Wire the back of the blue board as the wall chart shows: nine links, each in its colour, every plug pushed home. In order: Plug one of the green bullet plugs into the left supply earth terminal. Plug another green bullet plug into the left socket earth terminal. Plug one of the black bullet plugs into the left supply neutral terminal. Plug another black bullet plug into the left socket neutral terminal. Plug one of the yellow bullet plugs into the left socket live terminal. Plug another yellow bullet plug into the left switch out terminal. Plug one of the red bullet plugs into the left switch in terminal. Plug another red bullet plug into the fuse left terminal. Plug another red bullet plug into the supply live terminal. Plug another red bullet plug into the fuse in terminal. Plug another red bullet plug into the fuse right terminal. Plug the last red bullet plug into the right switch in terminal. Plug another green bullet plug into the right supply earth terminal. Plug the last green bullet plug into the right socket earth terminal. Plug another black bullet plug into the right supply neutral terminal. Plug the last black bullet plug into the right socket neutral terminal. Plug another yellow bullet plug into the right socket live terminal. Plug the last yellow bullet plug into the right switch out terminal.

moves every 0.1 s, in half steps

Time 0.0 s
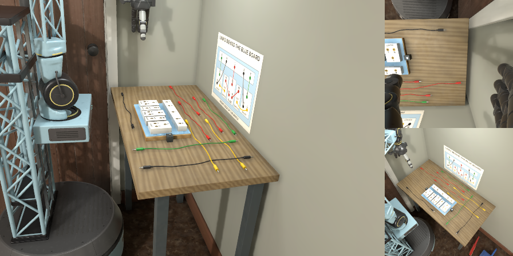C527 R441579654500600499476501597152t500408676i530590678m500590678r470590678e368501564

hold
Ri500503499r500503499
Ri500513494r500513494
Ri500520490r500520490
Ri500528482r500528482
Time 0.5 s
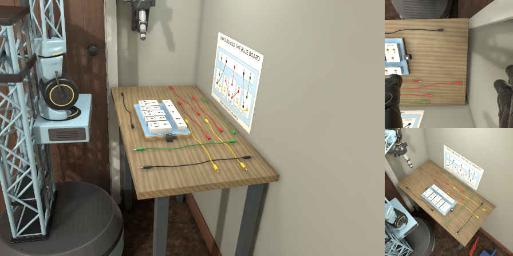C527 R441579654500600499476501597152t500408676i530605671m500590678r470605671e368501564

Ri500522485r500522485
Ri500514490r500515489
Ri500514489r500509493
Ri500514489r500511491
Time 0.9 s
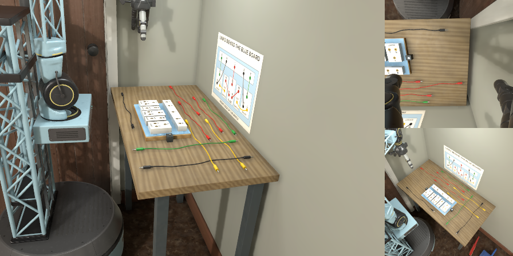C527 R441579653500600498476502597152t500407676i530612668m500590678r470616664e368501565

Ri500516486r500511490
R500496500t500504500i500514488m500497500r500509492
R505496486t500507500i500513489m500493500
R505496484t500510500m500490500r500507494
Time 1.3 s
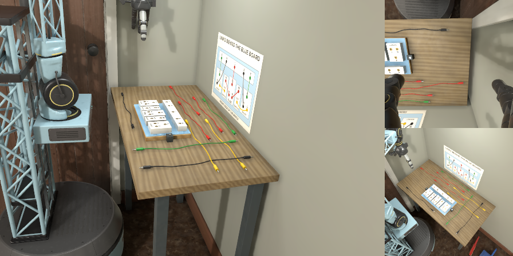C527 R442579651500600499476501597149t500413676i530619662m500585679r470621660e367501564

Rt500511500i500508493m500489500
Rt500510499m500490499
Rt500508499m500490499
Rt500506499m500490499
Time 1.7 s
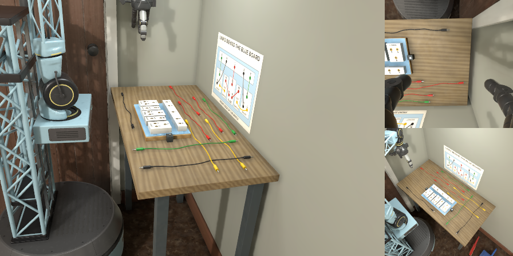C527 R442579651500600499476501597124t500424676i530622660m500571678r470625657e366501563

R500502500t500506500m500489500
Rt500507500m500489500
Rt500508500m500488500
Rt500508500m500488500e502492501
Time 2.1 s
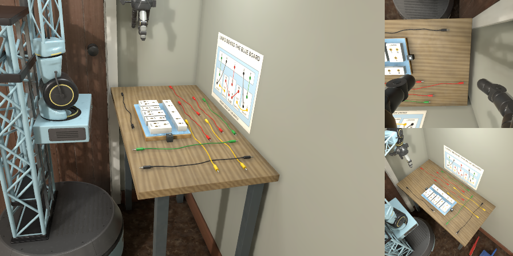C527 R442579650500600500476500597104t500431676i530622660m500558678r470625657e366501563

Rt500509500m500488500
Rt500509500m500488498e502486501
Rt500509500m500488492e502484501
R502500501t500509500m500489488e502482501
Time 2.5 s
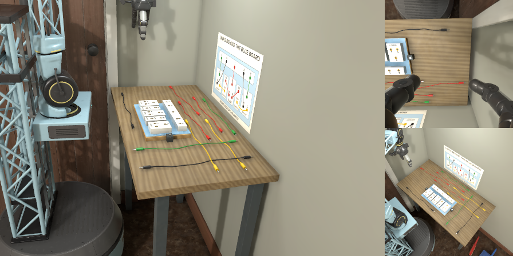C527 R442579650500600499476500597079t500440676i530622660m500542673r470625657e366498563

Rt500509500m500490485e502482501
Rt500509500m500490489e502480501
R500500500t500510496m500490494e502476501
Rt500511491m500490498e503474502
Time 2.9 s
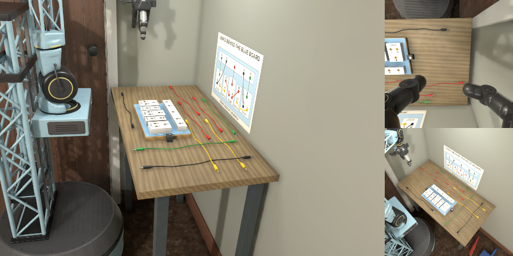C527 R442579651500600499476501597056t500451674i530622660m500530660r470625657e367494564

Rt500512487m500489500e504472501
Rt500511485m500489500e504470501
Rt500510489m500495500e505468504
Rt500508494m500495500e505468504
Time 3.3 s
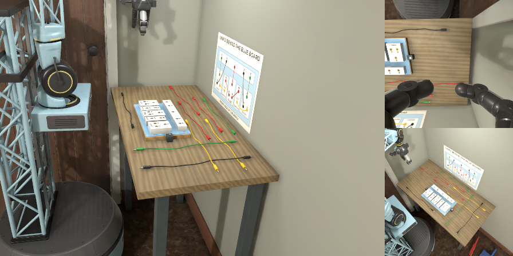C527 R442579651500600499476501597031t500466658i530622660m500520660r470625657e368487564

Rt500507498e506466505
Rt500506500m500498500e506464505
Rt500505501e509462504
Rt500507501e511460506
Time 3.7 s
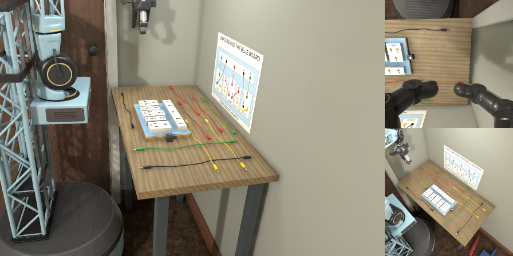C527 R442579651500600499476501597023t500472658i530622660m500518660r470625657e369479565

R500502500e510458507
Rt500506500e511458508
R500500500t500505500e512458507
Rt500501499i500502498m500497499e512458507
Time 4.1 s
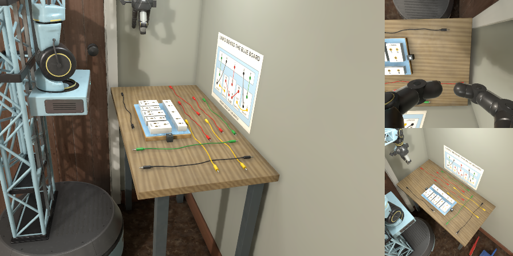C527 R442579651500600499476501597016t500478658i530622660m500518660r470625657e372470567

Rt500503497i500499500m500493496r500497503e514458508
Rt500505496i500495504m500489494r500492506e516458509
Rt500502500i500505495m500502501r500500499e516458509
Ri500509492r500503497e516458509
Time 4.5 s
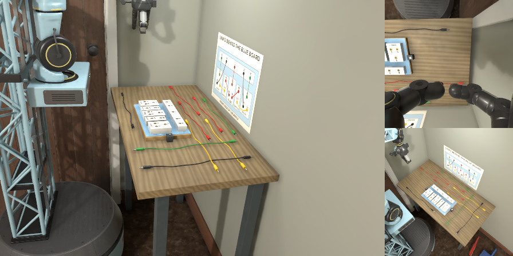C527 R442579651500600499476501597007t500481656i530617663m500512657r470620660e376461569

R500500500t500499502e517460510
Ri500505496e517460510
Ri500503497e519460512
Ri500504496e520460513
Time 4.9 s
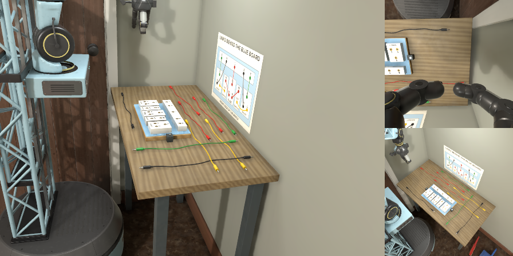C527 R442579650500600499476501597013t500481657i530622659m500517660r470625657e380452572

Ri500503497e520460513
Ri500504496e520460513
Re522462514
Ri500504496e522462514
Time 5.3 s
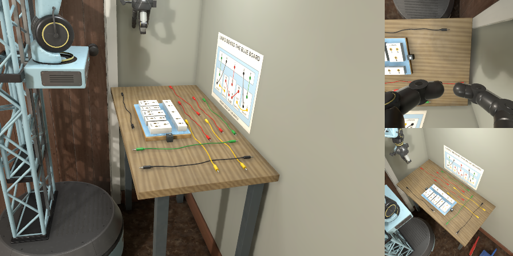C527 R442579650500600499476501597013t500480658i530622659m500517660r470625657e384444575

Ri500503497e524462515
R502500501i500505496e525462516
Re524464518
Re524464518
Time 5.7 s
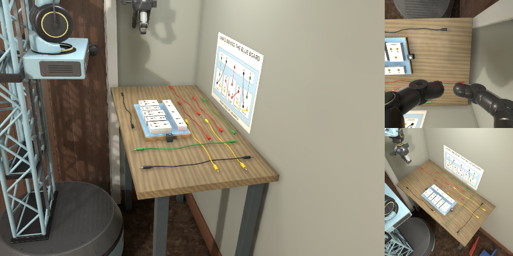C527 R442580650500600499476501597013t500480658i530623659m500517660r470625657e390436578

R499498502i500505495e525464516
Re527466518
Ri500504496e527466518
Ri500502498e526466519
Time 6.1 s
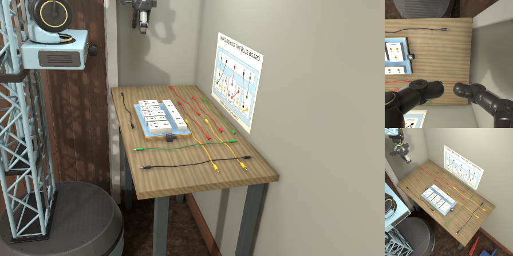C527 R442579650500600499476501597013t500480658i530622660m500517660r470625657e396429582

Re527468520
R500498500e527468520
Ri500504496e527468520
Ri500508492e524472521
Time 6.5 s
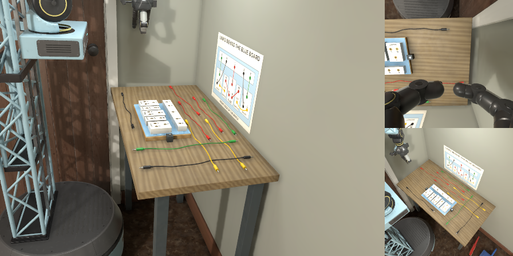C527 R442579651499600499476500597013t500480658i530621660m500517660r470625657e402422587

Ri500506494e521476518
Ri500504497e518480516
Ri500504496e516482515
Ri500504496e515484514
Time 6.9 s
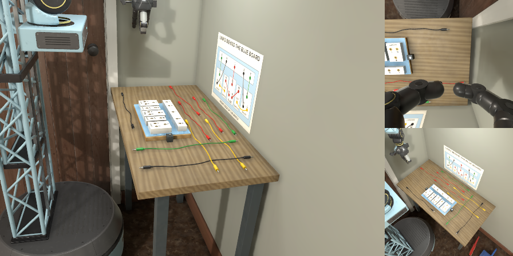C527 R442579650499600500476500597013t500480658i530622659m500517660r470625657e406417591

Ri500505495e515486514
Ri500505495e512486511
Re509488512
Ri500504496e508490509
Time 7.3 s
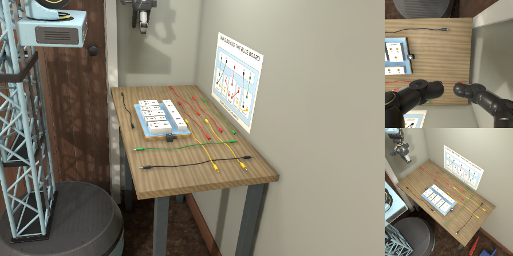C527 R442579650500600499476500597013t500480658i530623658m500517660r470625657e409414594

Ri500505495e508490509
hold
Ri500506495e504494505
R500496500i500507494
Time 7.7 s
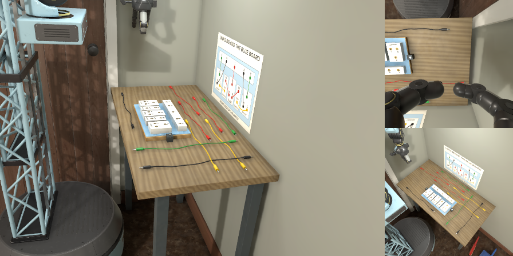C527 R442579650500600500476500597013t500480658i530623658m500517660r470625657e411413595

Ri500506495
Ri500505496
hold
Ri500505495
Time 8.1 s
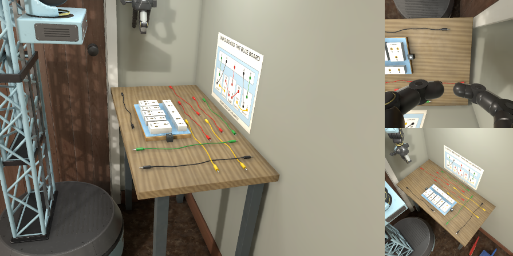C527 R442579650500600499476501597013t500480658i530623658m500517660r470625657e411413595

Ri500504496
Ri500506494
R499498502
R499500502i500507493e505496504
Re508494506
Ri500508492
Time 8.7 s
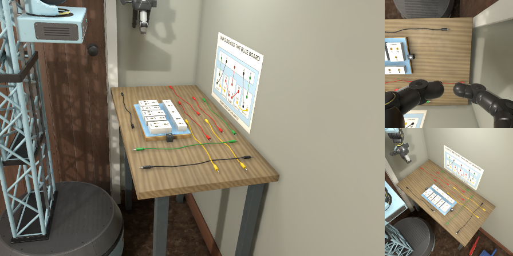C527 R442579650500600499476501597013t500480658i530623659m500517660r470625657e412412596

Re510492510
Ri500508491e515488516
R500500503e517486520
Ri500508491e516486522
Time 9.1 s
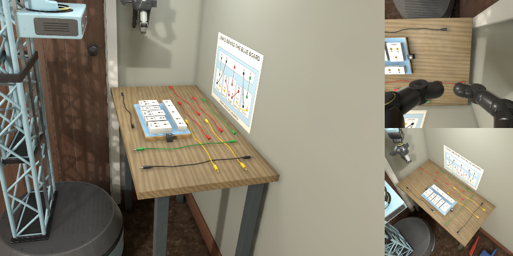C527 R442579650500600499476500597013t500480658i530623659m500517660r470625657e414410599

Ri500509490e518486523
Re518484526
Ri500509489e520484530
Ri500509489e522482531
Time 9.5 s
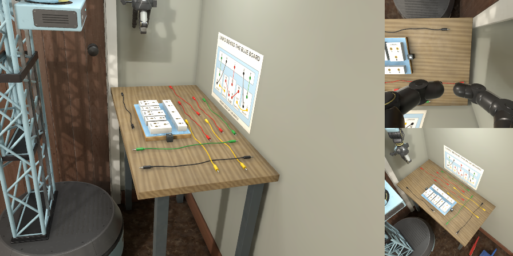C527 R442579650500600499476501597013t500480658i530623659m500517660r470625657e418406604

Ri500509489e522482534
Ri500510488e521484536
R500502503i500510488e520484537
Ri500510487e518486536
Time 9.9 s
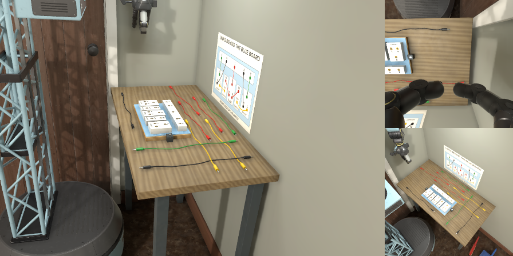C527 R442579650499600499476500597013t500480658i530623658m500517660r470625657e423402611

Ri500510487e516486535
Ri500507490e514486535
Ri500508489e512488537
Ri500509488e512488537
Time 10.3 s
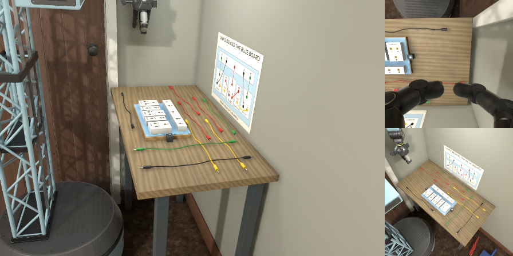C527 R442579650499600500476500597013t500480658i530623658m500517660r470625657e427399618

Ri500510487e512488537
Ri500511486e511490538
Ri500511486e510490537
R499498504i500511486e509490534
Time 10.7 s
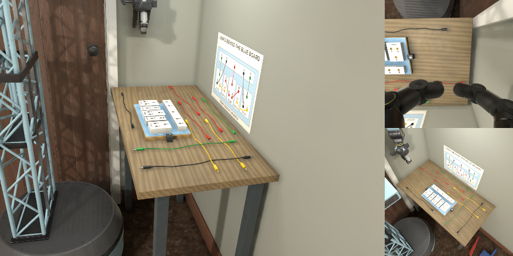C527 R442579650499600499476500597013t500480658i530624658m500517660r470625657e430397626

Ri500511486e509490534
Ri500511486e507492530
Ri500511486e506494522
Ri500511486e505496516
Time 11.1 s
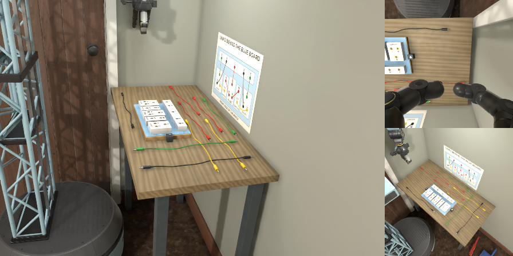C527 R442579650499600499476500597013t500480658i530624658m500517660r470625657e432396632

R499498504i500511486e502496514
Ri500511486e502496511
Ri500511486
Ri500511486
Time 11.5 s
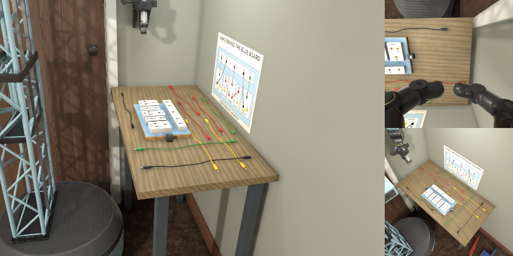C527 R442579650499600499476501597013t500480658i530624658m500517660r470625657e433395634

Ri500511486
Ri500511486
Ri500511486
Ri500511486
Ri500511486
R509498494i500511486
R528498473i500511486
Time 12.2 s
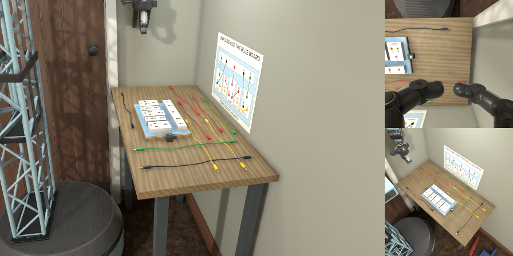C527 R443579649500600499475501597013t500480658i530626655m500517660r470625657e433395634

R552498444499500502500i500510486
R575502416i500500499
R588504403i500495505
R591506398i500494506e574506415
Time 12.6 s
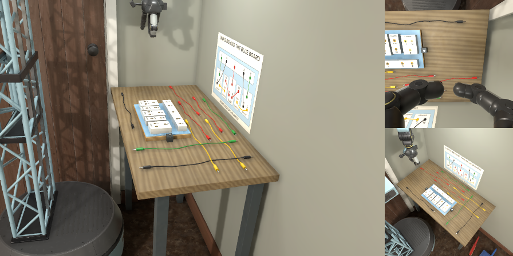C527 R455579637499600499475501597013t500480658i530629652m500517660r470625657e446396621

R593506397500498500500e566506415
R594506395e560508413
R594506395i500503497e555510414
R590506397e549512412
